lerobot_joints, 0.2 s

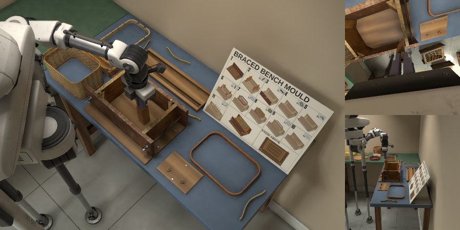R joints -112 107 73 137 -114 -88 -67, 480 193 263, 1 0 -100, 64 -77 1, 8. Torso joints 684. Base. Camera 532 -505 1264, 4 54 -84, 100 -8 -1
{"j1.pos": -112.3, "j2.pos": 107.2, "j3.pos": 72.9, "j4.pos": 137.1, "j5.pos": -113.7, "j6.pos": -87.8, "j7.pos": -66.9, "grip.pos": 7, "t1.pos": 684.3, "forward.pos": 0.0, "left.pos": 0.0, "turn_left.pos": 0.0}

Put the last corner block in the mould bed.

{"j1.pos": -114.1, "j2.pos": 106.9, "j3.pos": 73.2, "j4.pos": 137.9, "j5.pos": -113.3, "j6.pos": -87.8, "j7.pos": -68.0, "grip.pos": 0, "t1.pos": 684.4, "forward.pos": 0.1, "left.pos": 0.1, "turn_left.pos": 0.0}
